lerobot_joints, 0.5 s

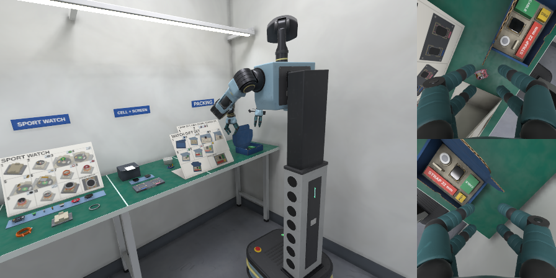R joints 32 32 -24 88 42 -97 59, 543 -271 209, 15 7 -99, 77 -63 7, 32, tips 19 -24 131, 19 24 131, -19 24 131, -19 -24 131. L joints 54 8 -63 69 49 -84 84, 541 -3 185, 12 -13 -98, -83 -56 -3, 32, tips 19 24 131, 19 -24 131, -19 -24 131, -19 24 131. Torso joints 862. Base. Camera -707 881 506, 86 -46 -23, -48 -87 -8
{"right_j1.pos": 32.5, "right_j2.pos": 31.9, "right_j3.pos": -24.3, "right_j4.pos": 88.0, "right_j5.pos": 41.6, "right_j6.pos": -96.6, "right_j7.pos": 59.1, "right_grip.pos": 29, "right_thumb_x.pos": 18.6, "right_thumb_y.pos": -24.4, "right_thumb_z.pos": 131.2, "right_index_x.pos": 18.6, "right_index_y.pos": 23.7, "right_index_z.pos": 131.1, "right_middle_x.pos": -18.6, "right_middle_y.pos": 24.0, "right_middle_z.pos": 131.2, "right_ring_x.pos": -18.6, "right_ring_y.pos": -24.2, "right_ring_z.pos": 130.9, "left_j1.pos": 54.3, "left_j2.pos": 7.9, "left_j3.pos": -62.8, "left_j4.pos": 68.7, "left_j5.pos": 48.7, "left_j6.pos": -83.6, "left_j7.pos": 84.4, "left_grip.pos": 28, "left_thumb_x.pos": 18.5, "left_thumb_y.pos": 23.9, "left_thumb_z.pos": 130.7, "left_index_x.pos": 18.6, "left_index_y.pos": -23.9, "left_index_z.pos": 130.8, "left_middle_x.pos": -18.6, "left_middle_y.pos": -23.8, "left_middle_z.pos": 130.9, "left_ring_x.pos": -18.6, "left_ring_y.pos": 23.9, "left_ring_z.pos": 130.7, "t1.pos": 862.1, "forward.pos": 0.0, "left.pos": 0.0, "turn_left.pos": 0.0}

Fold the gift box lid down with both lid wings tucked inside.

{"right_j1.pos": 45.4, "right_j2.pos": 26.9, "right_j3.pos": -28.5, "right_j4.pos": 60.6, "right_j5.pos": 48.2, "right_j6.pos": -90.8, "right_j7.pos": 26.5, "right_grip.pos": 29, "right_thumb_x.pos": 18.6, "right_thumb_y.pos": -24.5, "right_thumb_z.pos": 131.3, "right_index_x.pos": 18.6, "right_index_y.pos": 24.0, "right_index_z.pos": 131.1, "right_middle_x.pos": -18.6, "right_middle_y.pos": 23.7, "right_middle_z.pos": 131.3, "right_ring_x.pos": -18.6, "right_ring_y.pos": -23.6, "right_ring_z.pos": 131.2, "left_j1.pos": 54.4, "left_j2.pos": 3.2, "left_j3.pos": -62.8, "left_j4.pos": 58.2, "left_j5.pos": 49.5, "left_j6.pos": -78.2, "left_j7.pos": 78.5, "left_grip.pos": 28, "left_thumb_x.pos": 18.5, "left_thumb_y.pos": 23.4, "left_thumb_z.pos": 130.6, "left_index_x.pos": 18.6, "left_index_y.pos": -23.1, "left_index_z.pos": 130.7, "left_middle_x.pos": -18.6, "left_middle_y.pos": -23.0, "left_middle_z.pos": 130.8, "left_ring_x.pos": -18.6, "left_ring_y.pos": 24.5, "left_ring_z.pos": 131.1, "t1.pos": 862.1, "forward.pos": 0.0, "left.pos": -0.2, "turn_left.pos": 0.0}
